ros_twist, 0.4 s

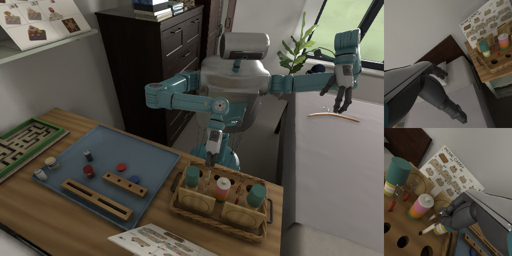R 597 -128 184, 12 -3 -99, 95 -27 12, 0, tips 14 39 124, 21 53 125, 4 55 125. L 431 321 393, 0 0 -100, -100 0 0, 96, tips 15 12 123, 21 -106 124, 4 -106 125. Base. Camera 1072 -215 778, -75 0 -66, -3 100 4

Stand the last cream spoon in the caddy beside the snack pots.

right_twist: {linear: {x: -0.001, y: 0.001, z: -0.006}, angular: {x: 0.00, y: 0.00, z: 0.00}}
right_gripper: {position: 0.000}
right_thumb: {thumb_x: 0.000, thumb_y: 0.000, thumb_z: 0.000}
right_index: {index_x: 0.000, index_y: 0.000, index_z: 0.000}
right_middle: {middle_x: 0.000, middle_y: 0.000, middle_z: 0.000}
left_twist: {linear: {x: 0.000, y: 0.000, z: 0.000}, angular: {x: 0.00, y: 0.00, z: 0.00}}
left_gripper: {position: 0.096}
left_thumb: {thumb_x: 0.000, thumb_y: 0.000, thumb_z: 0.000}
left_index: {index_x: 0.000, index_y: 0.000, index_z: 0.000}
left_middle: {middle_x: 0.000, middle_y: 0.000, middle_z: 0.000}
cmd_vel: {linear: {x: 0.000, y: 0.000}, angular: {z: 0.000}}
